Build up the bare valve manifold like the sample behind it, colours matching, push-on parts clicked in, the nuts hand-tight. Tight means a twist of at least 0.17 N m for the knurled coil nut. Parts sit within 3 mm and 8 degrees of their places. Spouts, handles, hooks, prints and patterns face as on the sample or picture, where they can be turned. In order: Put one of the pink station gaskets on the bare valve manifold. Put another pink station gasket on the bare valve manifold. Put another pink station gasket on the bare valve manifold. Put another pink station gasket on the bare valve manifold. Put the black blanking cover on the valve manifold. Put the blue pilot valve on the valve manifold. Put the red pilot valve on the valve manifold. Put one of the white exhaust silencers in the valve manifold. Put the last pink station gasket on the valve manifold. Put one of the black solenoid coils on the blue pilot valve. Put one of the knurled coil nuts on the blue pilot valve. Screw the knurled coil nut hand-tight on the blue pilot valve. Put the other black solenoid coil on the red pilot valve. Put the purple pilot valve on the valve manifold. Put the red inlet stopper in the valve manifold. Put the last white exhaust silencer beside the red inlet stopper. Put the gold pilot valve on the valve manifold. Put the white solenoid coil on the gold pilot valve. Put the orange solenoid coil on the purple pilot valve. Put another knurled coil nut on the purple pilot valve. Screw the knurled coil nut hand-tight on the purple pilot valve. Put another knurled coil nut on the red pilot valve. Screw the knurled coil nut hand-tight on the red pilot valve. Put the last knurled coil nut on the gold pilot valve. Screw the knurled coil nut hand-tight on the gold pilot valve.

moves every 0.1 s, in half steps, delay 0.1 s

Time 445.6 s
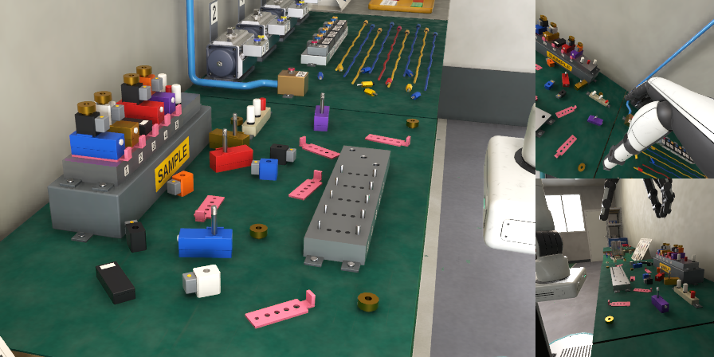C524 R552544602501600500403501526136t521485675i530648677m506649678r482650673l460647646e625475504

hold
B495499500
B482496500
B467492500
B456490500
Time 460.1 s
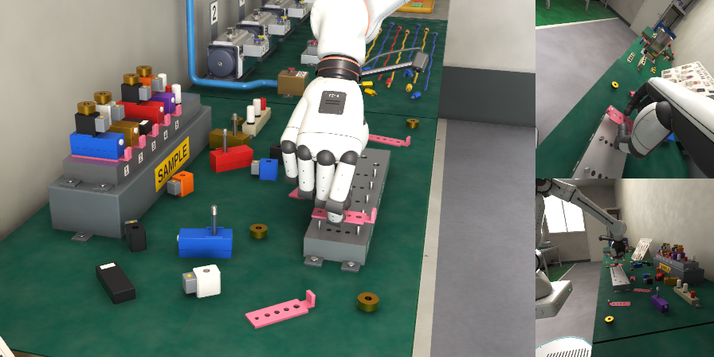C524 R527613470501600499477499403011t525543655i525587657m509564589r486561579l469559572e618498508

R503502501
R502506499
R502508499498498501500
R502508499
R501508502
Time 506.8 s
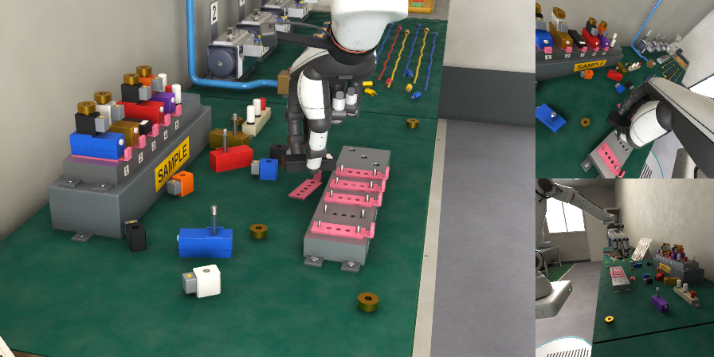C524 R516595485496600500482499598023t521545676i534589678m509590677r486561579l469559572e618499495

R566534541501546497500
R552548531502534496500
R533550519501520494500
R515536509501508497500
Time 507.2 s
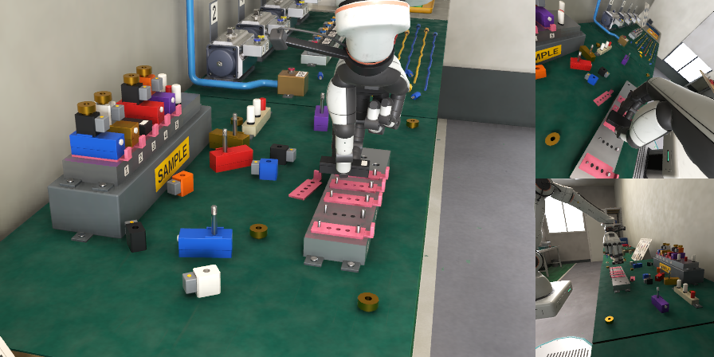C524 R531601495497600502521499598023t521545676i534589678m509590677r486561579l469559572e619499497

R505518504
R503506501499500498500
hold
hold
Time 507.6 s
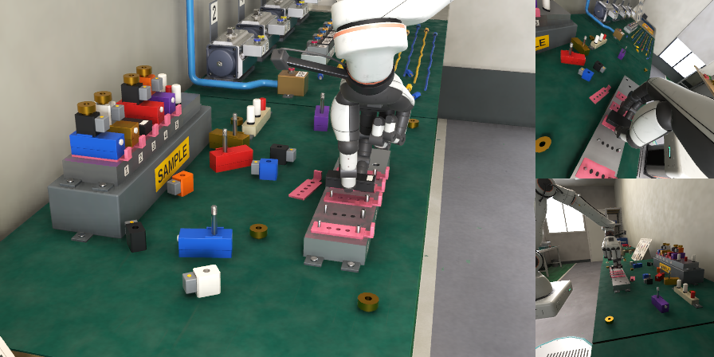C524 R533607496498600502525498597023t521545676i534589678m509590677r486561579l469559572e617499496

R502506503497502499500
R501514506494504501500
R501516506
R502512503
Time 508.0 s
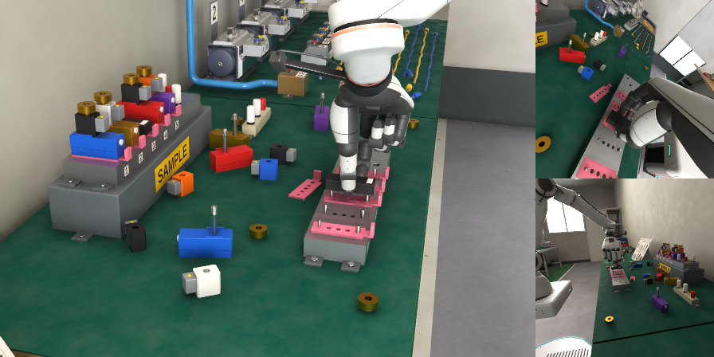C524 R533609496498600500526501597023t521545676i534589678m509590677r486561579l469559572e617499497

R503512501
R501514502
R501516502
R501516502
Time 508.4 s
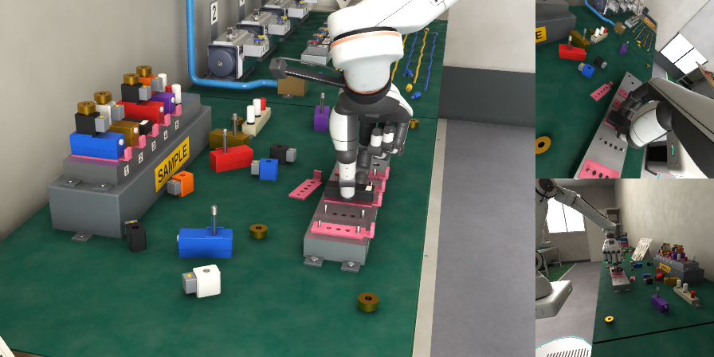C524 R532612496498600499526501596023t521545676i534589678m509590677r486561579l469559572e616500496

R503518501
R503524501
hold
hold
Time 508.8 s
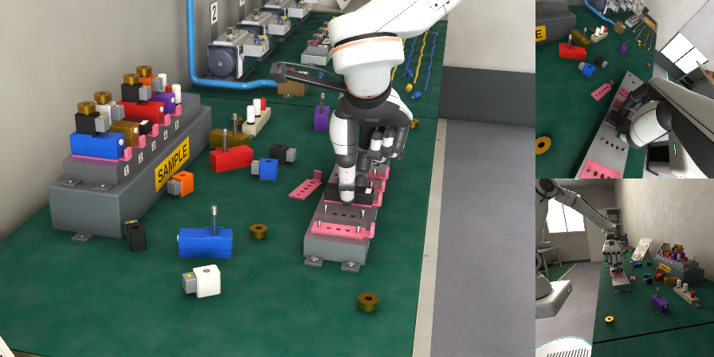C524 R532613496497600500527501596023t521545676i534589678m509589677r486561579l469559572e615500496

R503514501
R503508501
R503508501
hold
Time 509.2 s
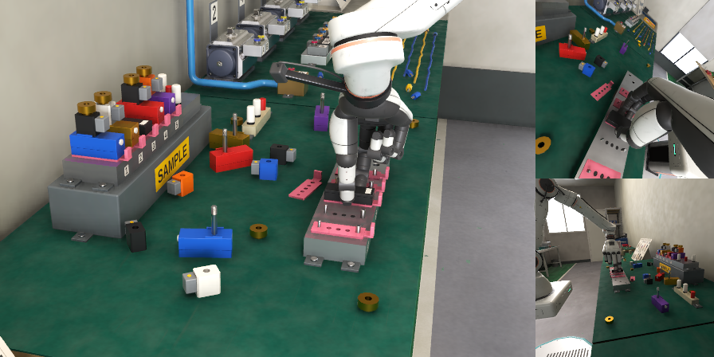C524 R532613496497600500526501596023t521545676i534589678m509589677r486561579l469559572e615500496

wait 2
R503502501
R501496502
R501496502
hold
R503496501
hold
Rt503528491i498486496m500487495
R501498502t501510498i499495499m500496499
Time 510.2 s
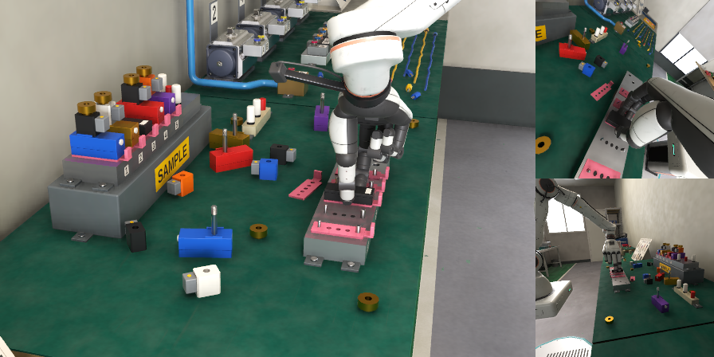C524 R532612496498600500526501596023t521545676i534589678m509590677r486561579l469559572e615500496

R501500502t500499500i500501500m500501500
Rt500499500i500501500
Rt500499500i500502500m500502500
Rt500499500i500502500m500502500
R503498501t500498500i500503500m500503500
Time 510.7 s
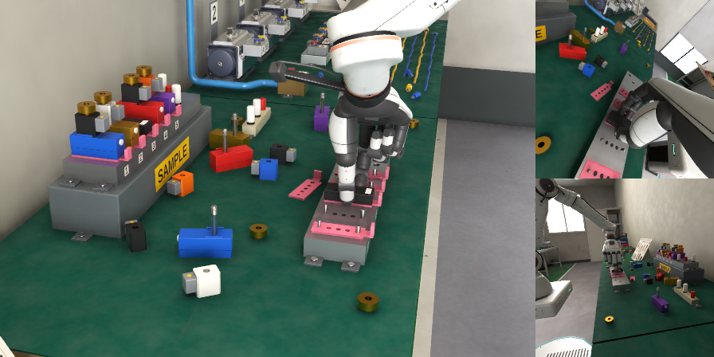C524 R532612496498600499526501596029t521542677i534592678m509592677r486561579l469559572e615500496

Rt500497499
Rm500501500r500499501l500499501
Rm500499500r500498506l501498505
Rt501499501r500498505l500498504
R501496502t501497501i500502500m500502501r500498509l501498508
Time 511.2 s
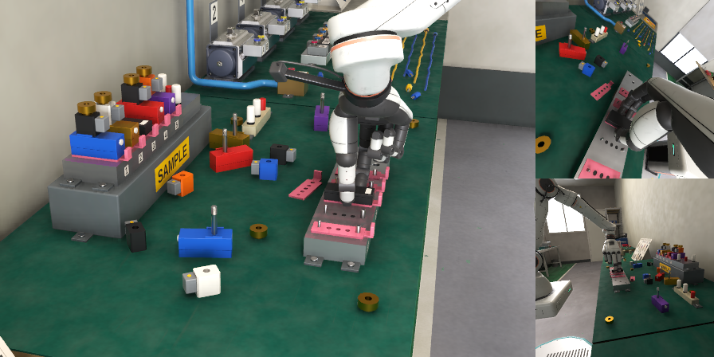C524 R532612496498600499526501596033t521540676i534594678m509594677r486561580l469559573e615500496

R501484502r499500506l500499505
R497470499r499500505l501500504
R479456489500498500500m500501500r500500503l501500502
R458452479500494500500l501500502
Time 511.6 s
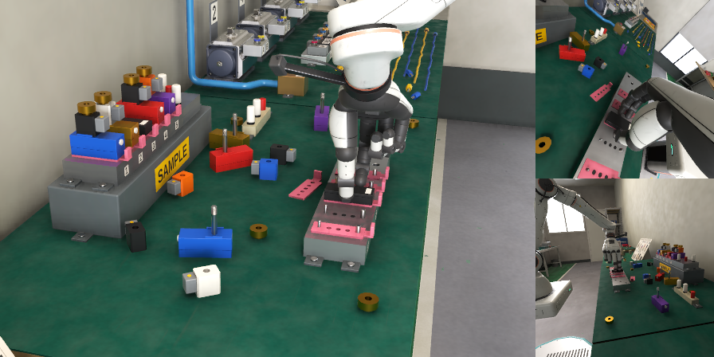C524 R532609496498600499526501596038t521537677i534596678m509596678r486559590l469557581e616500497

R438462468500490500500r500499502l500500502
R421476460500488500500r500499502l500500502
R412490453502488499500l500499502
R409496453500486500500l501499501
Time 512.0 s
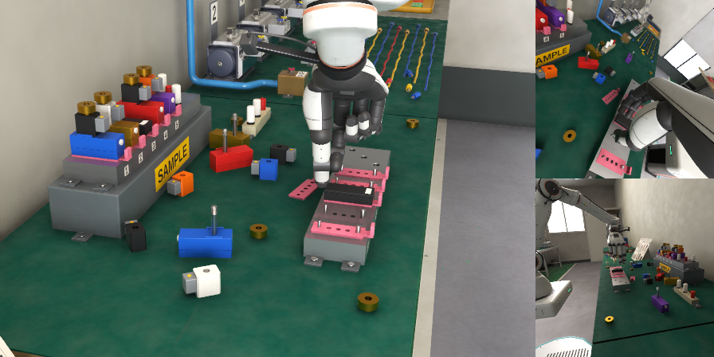C524 R520601489498600499521501598038t521537677i534596678m509596678r486558592l469556583e609503493

R411500452500484500500l501499501
R412498453499484503500
R411500452499484503500
R410498454499486503500
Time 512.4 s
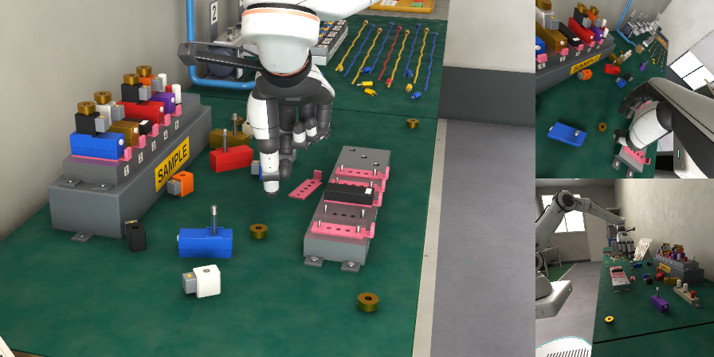C524 R501600479500600500510500599038t521537677i534596678m509596678r486557593l470555585e595514486

R420500458499488503500
R433500464499490503500
R451500474499492503500
R469498484
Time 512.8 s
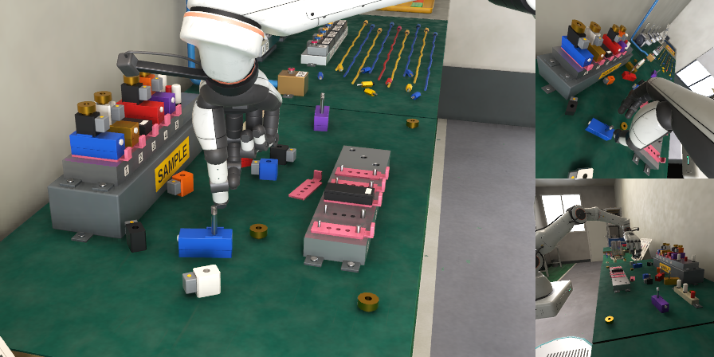C524 R484600470500600501502499600038t521537677i534596678m509596678r486557593l470555585e582530479

R486498492
hold
hold
R503498501498498501500
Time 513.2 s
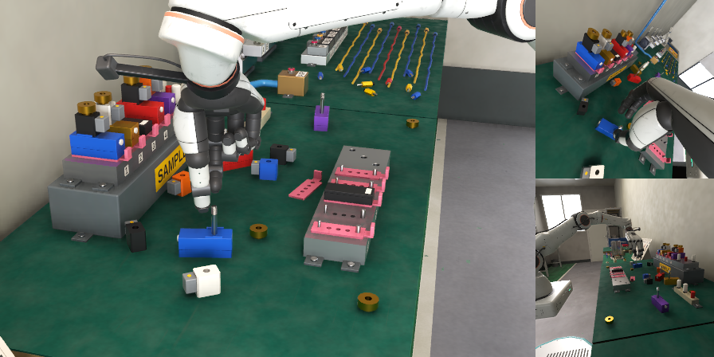C524 R479601467500600501500499600038t521537677i534596678m509596678r486557593l470555585e578536477

hold
hold
R501514502
R501532502
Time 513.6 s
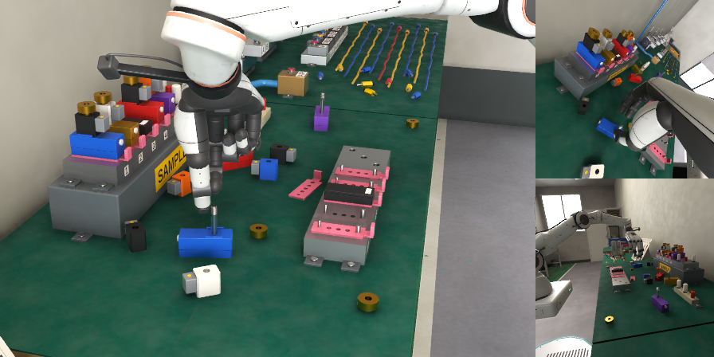C524 R479601467499600500499500600038t521537677i534596678m509596678r486557593l470555585e579535477

R503550501
R504554502501500502500
R504554502
R503544501
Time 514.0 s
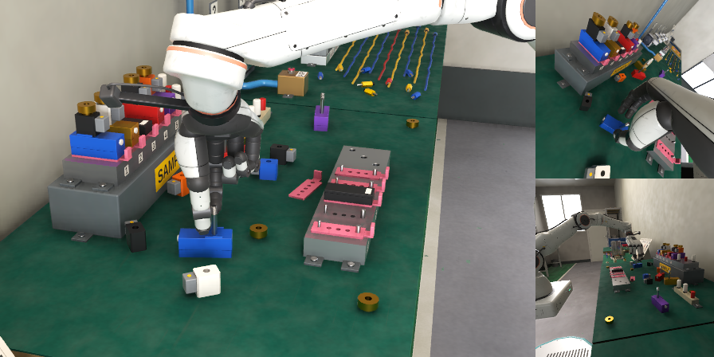C524 R479611467499600501499499600038t521537677i534596678m509596678r486557593l470555585e578536477

R503532501
R503520501
hold
hold
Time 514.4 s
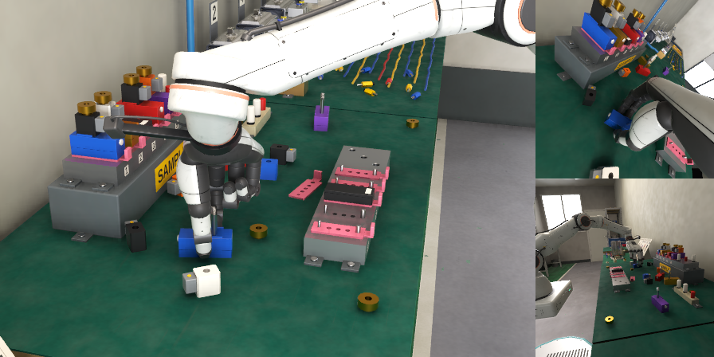C524 R479619467499600501499499600038t521537677i534596678m509596678r486557593l470555585e578538477

hold
R501498502
Rt500503500i500496500m500497500
Rt500505500i500494500m500494500
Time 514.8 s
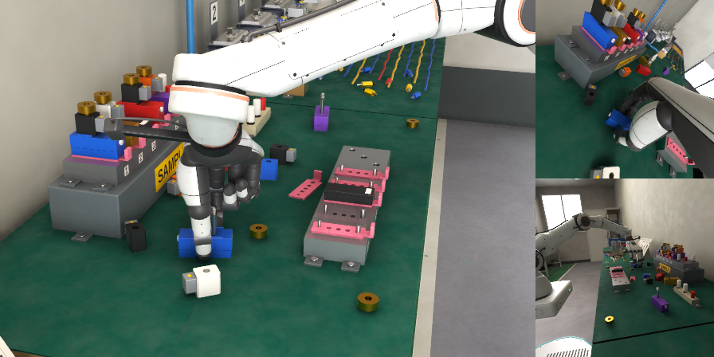C524 R479619467499600501499499600038t521537677i534596678m509596678r486557593l470555585e578538477

Rt500505500i500494500
Rt500505500i500494500m500494500
Rt500504500i500497500m500494500
Rt500501499m500499499
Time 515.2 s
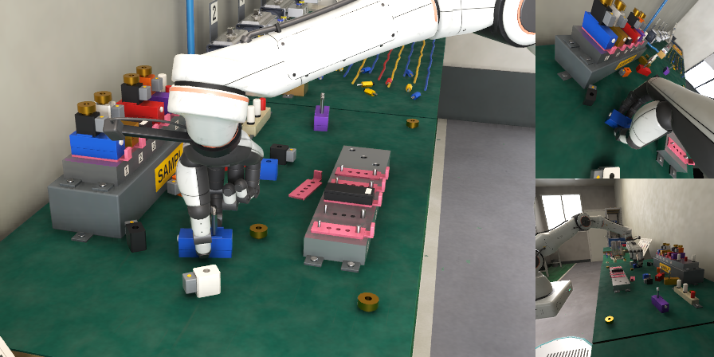C524 R479619467499600501499499600028t522542677i534590679m509590678r486557593l470555585e578538477

Rt501514496i498492497m500494497r500500498l500501498
Rt502528491i497485495m499487494r500500496l501500496
Rt504538486i497481493m499482492r500500496l501501496
Rr500500496l501501496
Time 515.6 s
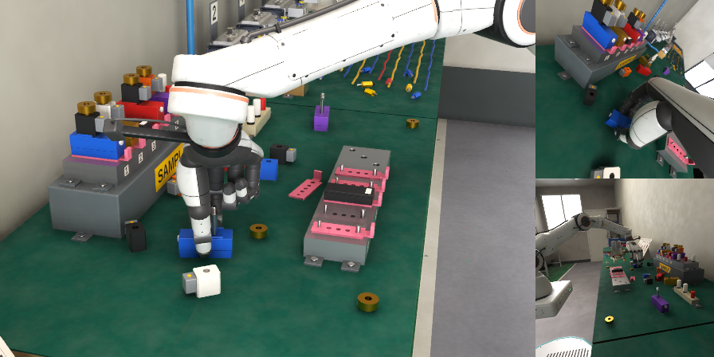C524 R479619467499600501499499600024t521543676i533588678m509588678r486557591l470556582e578538477

Rt504537486i497480493m499482492r500500496l501501496
Rr500501496
Rr500501496l500501497
R504494502r500501496l500501497
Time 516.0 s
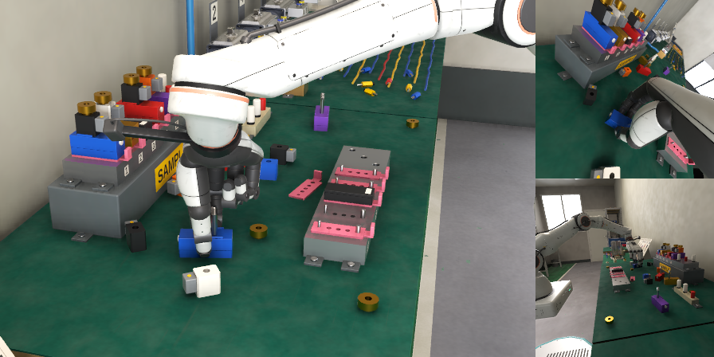C524 R479619467499600501499499600023t521544676i534588678m509588678r486558586l471557578e578538477

R504482502
R506468501500498500500r499501496l500501497
R513454502500484500500
R523448502500470500500
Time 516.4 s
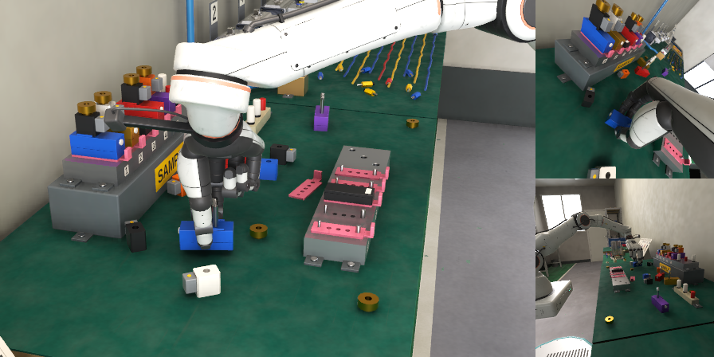C524 R479615467499600501497499600023t521544676i534588678m509588678r486559582l470558574e578536477

R533452503500458500500r500502498l500501499
R537464503500450500500
R538476505500444500500
R537480503500442500500
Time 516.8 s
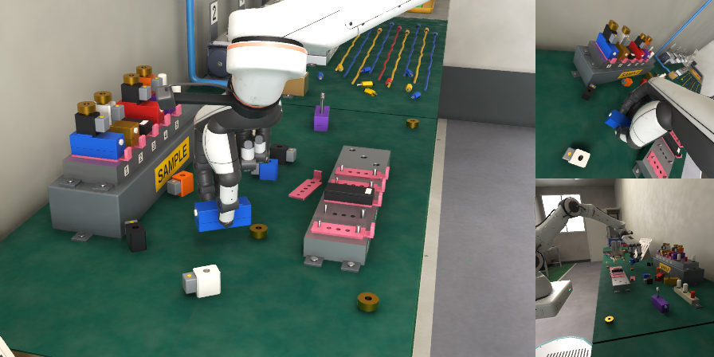C524 R486607468499600501464499593023t521544676i534588678m509588678r486560580l469560573e591519481

R537486503500444500500
R534488502499446503500
R533490503498444501500
R533490503500444500500
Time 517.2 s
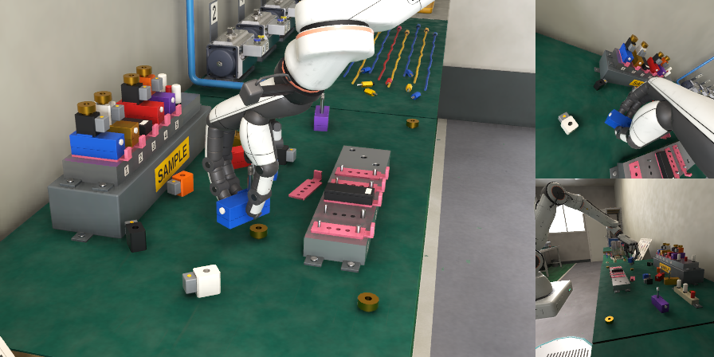C524 R493605468499600501428499570023t521544676i534588678m509588678r486560579l469560573e607506489

R534490505500444500500
R534488505498444501500
R531488504498444501500
R529490505498446501500
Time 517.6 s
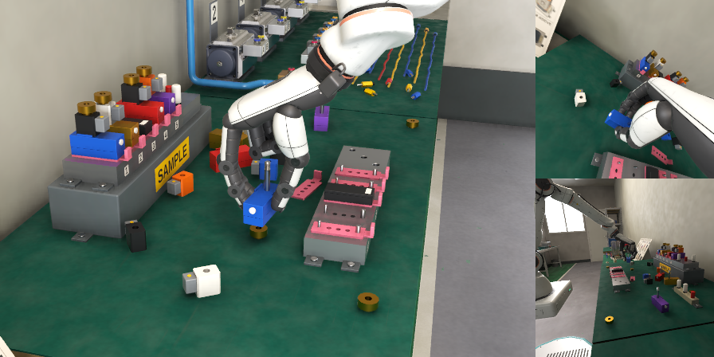C524 R500603469499600501406499533023t521544676i534588678m509588678r486560579l469560573e620498497

R526492505498450501500
R524490504498456501500
R519490504499462498500
R517492504499466498500
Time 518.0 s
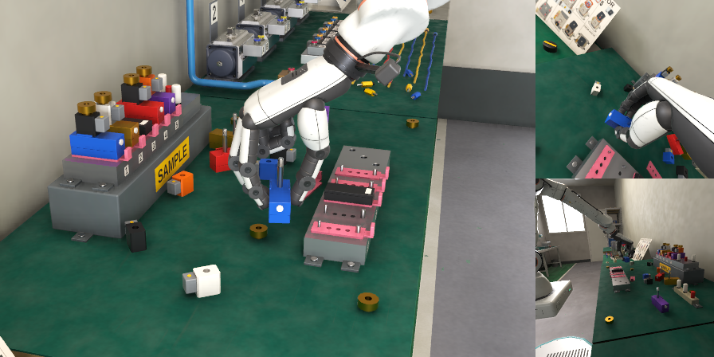C524 R506603469499600501400499497023t521544676i534588678m509588678r486560579l469560573e628495502

R515494502497470499500
R515494505498472501500
R515492505498472501500
R517492504499470498500
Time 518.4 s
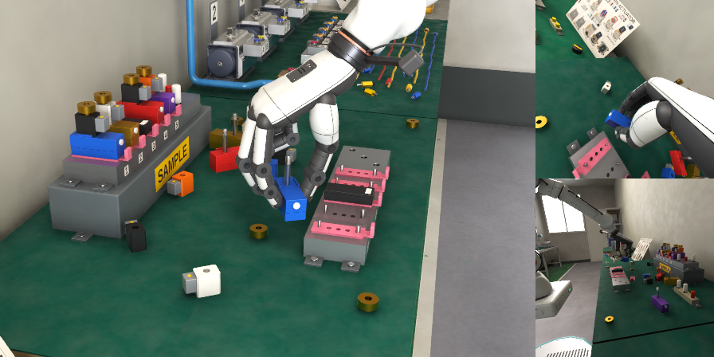C524 R509602469499600501404499474023t521544676i534588678m509588678r486560579l469560573e631495505

R518494503499466498500
R520494502497464499500
R522492501497462499500
R524490501499458498500
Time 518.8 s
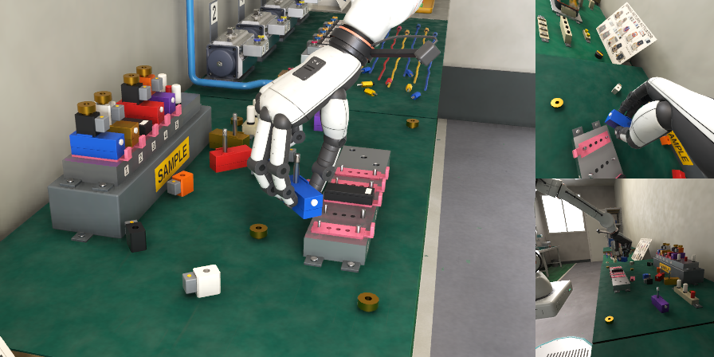C524 R513601469499600501414499449023t521544676i534588678m509588678r486560579l469560573e633494506

R527490502499452498500
R530490503497448499500
R533492503496444498500
R535496504498442497500
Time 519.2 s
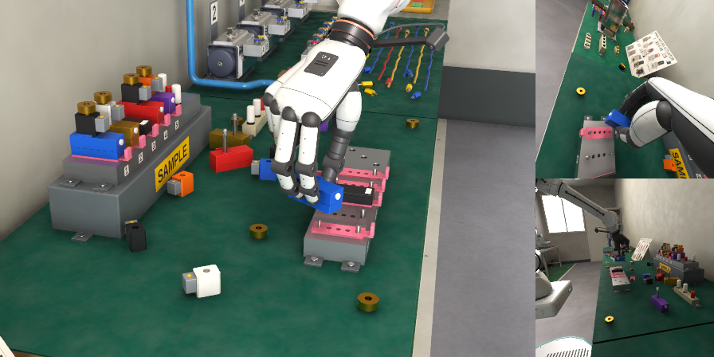C524 R519600470498600500438499422023t521544676i534588678m509588678r486560579l469560573e632494507

R534502502498446497500
R533510503498454497500
R525518503498466497500
R515524502498480497500
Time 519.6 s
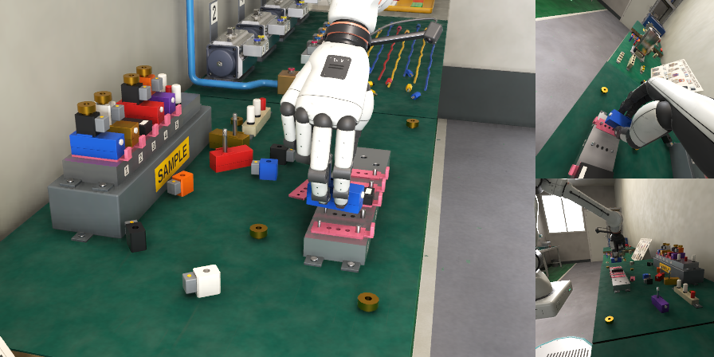C524 R526602470498600499471499404023t521544676i534588678m509588678r486560579l469560573e627496508

R508520502501492497500
R503508501501498497500
R503498501
hold
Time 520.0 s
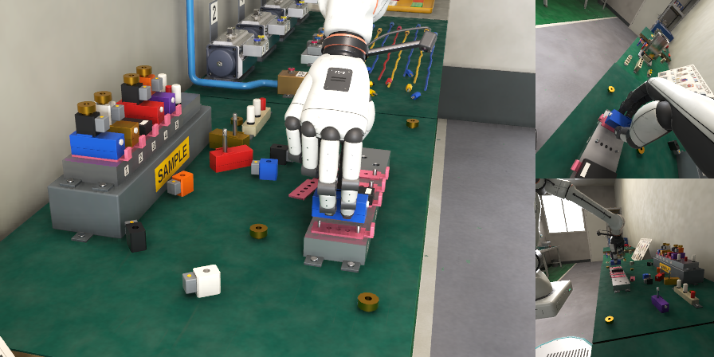C524 R527605470500600499477499403023t521544676i534588678m509588678r486560579l469560573e623496508

hold
R503506501
R502514499499500498500
R502514499
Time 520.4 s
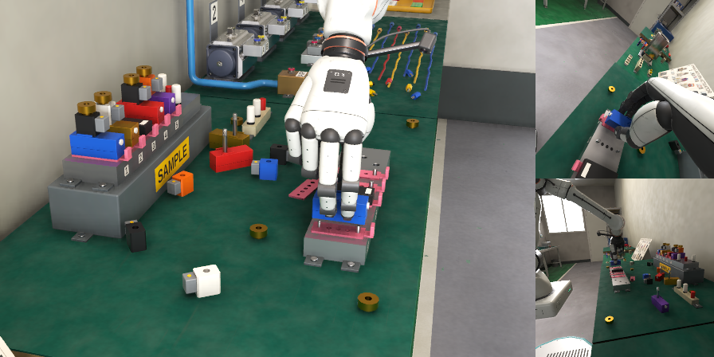C524 R528607470500600499476499403023t521544676i534588678m509588678r486560579l469560573e623497508

R501510502
R502510503
R504512502
R503516501
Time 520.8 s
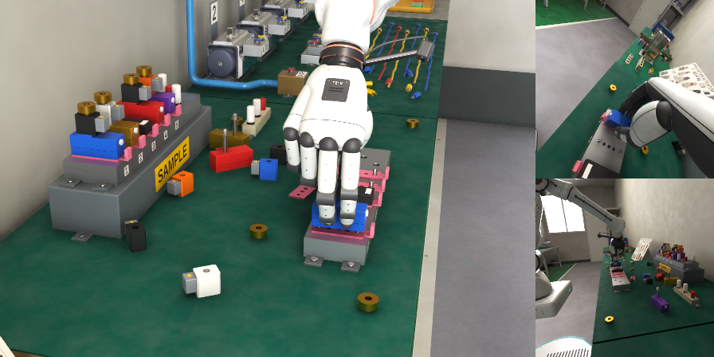C524 R527609470501600499477499403023t521544676i534588678m509588678r486560579l469560573e621497508

R503522501
R503524501
R503528501
hold
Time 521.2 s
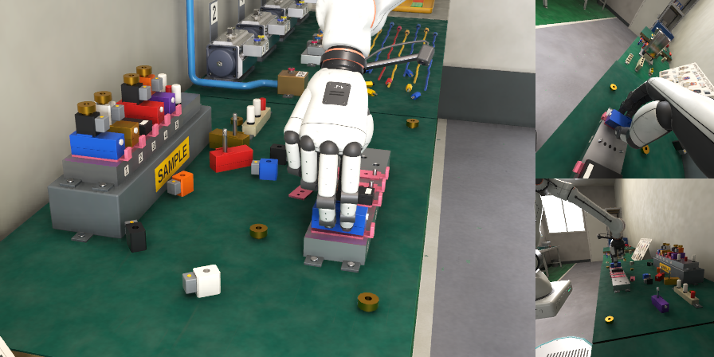C524 R527610470500600498476498403023t521544676i533588678m509588677r486560579l469560573e620497508

hold
R504512502
R504506502
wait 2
R504500502
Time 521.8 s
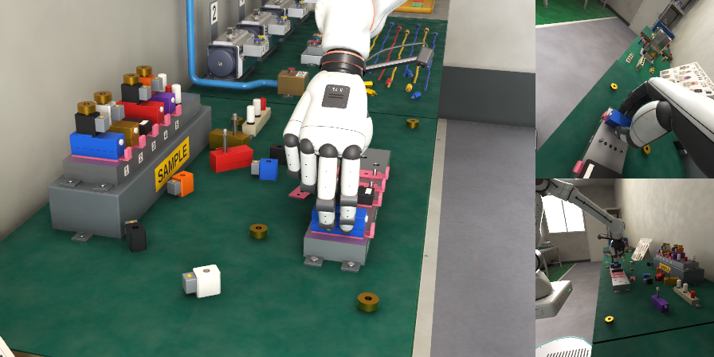C524 R527611470501600499476499403023t521544676i533588678m509588678r486560579l469560573e620498508

R504496502
R503496501
hold
hold
R504494502
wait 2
R503498501t502519494i499490497m500491496
R503500501t500501500i500499500m500499500
Rt500499500i500501500m500501500
Rt500499500i500502500m500502500
Rt500499500i500502500m500502500
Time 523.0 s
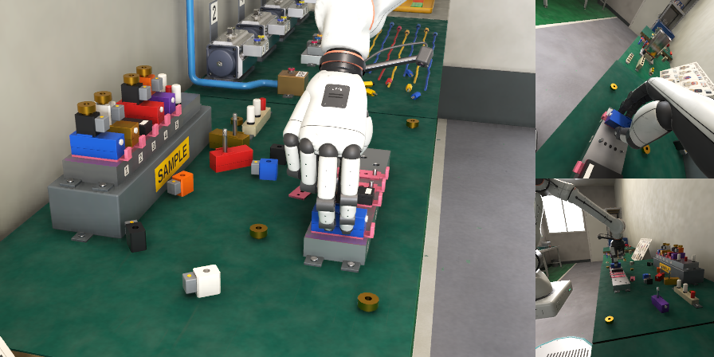C524 R527611470501600499476499403026t521542677i534589679m509590678r486560579l469560573e620497508

R502498503t500498500i500503500m500503500
Rt500497500i500504500m500503500
Ri500502500
Ri500502500r500498503l500499502
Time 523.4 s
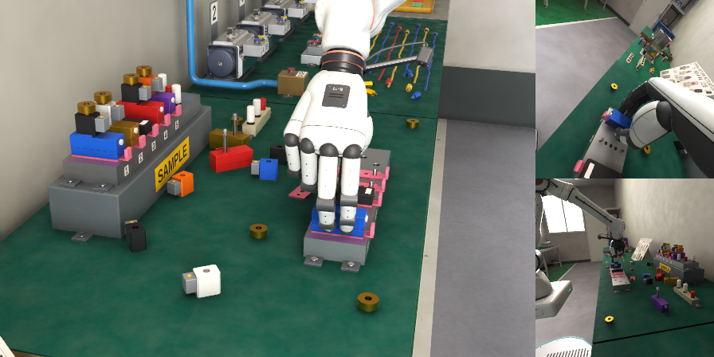C524 R527611470501600499477499403033t521539676i534593678m509593678r486560579l469560573e620497508

Rr500497509l501497507
R503496501t501498500i500502500m500502500r500499507l500498505
R503482501t501492500i500507500m500508500r500499504l501498507
R503464501t501487500i500513500m500513500r500500503l501499506
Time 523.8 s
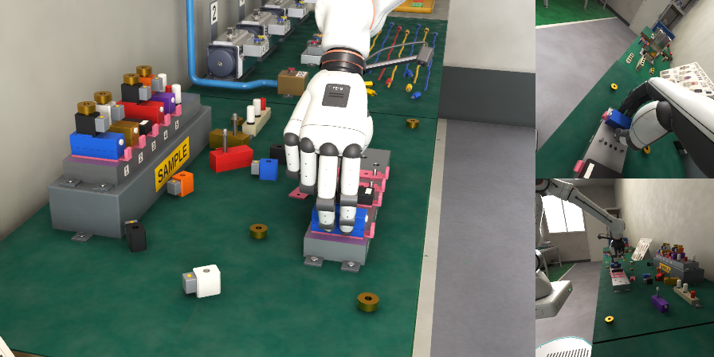C524 R528611470501600499477499403036t521538676i534595678m509595678r486558587l469557578e620497508

R500440500t500484500i500517500m500517500l501498504
R499426506t500482500i500518500m500518500r500500503l500500503
R489422524500506500500t500486500i500513500m500514500r500500503l500500502
R476430548500512500500
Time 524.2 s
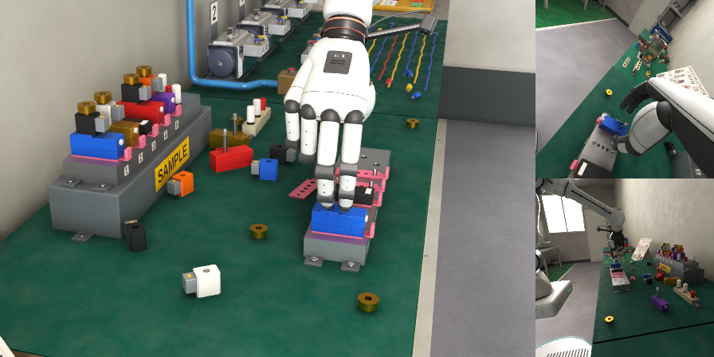C524 R527597471500600499476499403076t521518677i534615679m509615678r486557590l469556584e625496508

R462458571500518500500r500500503
R454490585502524499500l501500500
R451508592502528499500
R450514594500530500500
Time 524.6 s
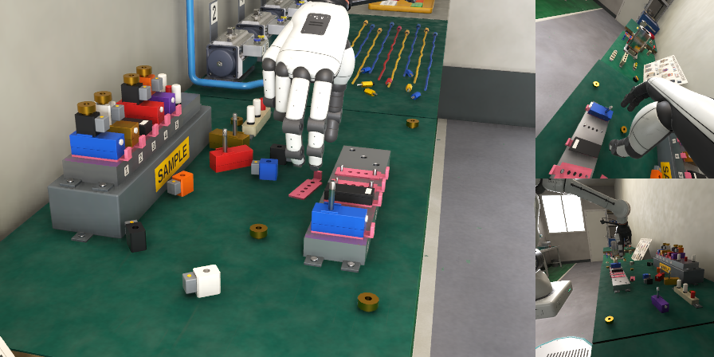C524 R518590487500600499461499408086t521513676i534620679m509620678r486557593l470556585e625496511

R451516592500530500500
R451518592503530501500
R451518592503532501500
R451516592503532501500
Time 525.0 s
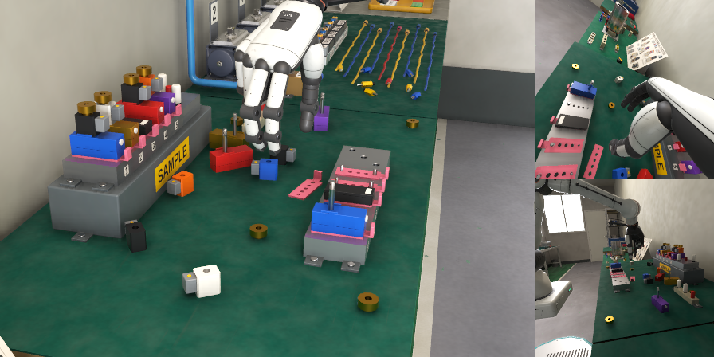C524 R507594506501600499442499419086t521513676i534620679m509620678r486557593l470556585e618498515

R451516592504532502500
R451518592504530502500
R451518592502528503500
R451516592502528503500
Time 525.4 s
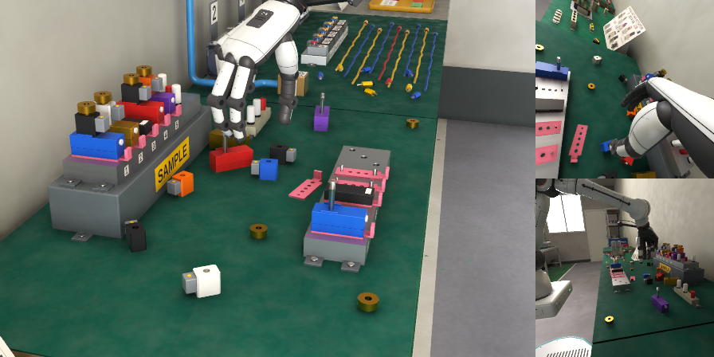C524 R496597526501600499425500434086t521513676i534620679m509620678r486557593l470556585e611502521

R456514584501526502500
R463512570503520501500
R472510550504514502500
R482506532502508503500
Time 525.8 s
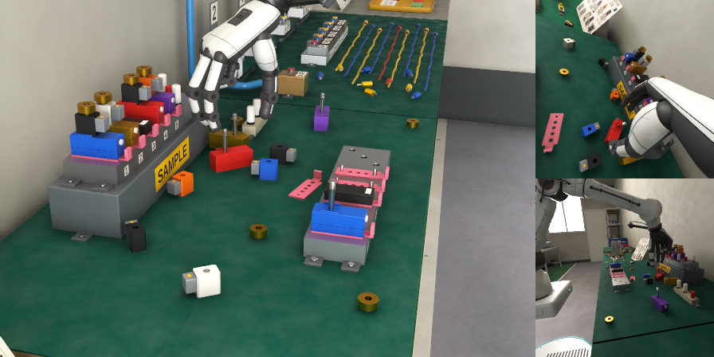C524 R487600542501600499415501448086t521513676i534620679m509620678r486557593l470556585e604507527

R493502516
R499500506
hold
hold
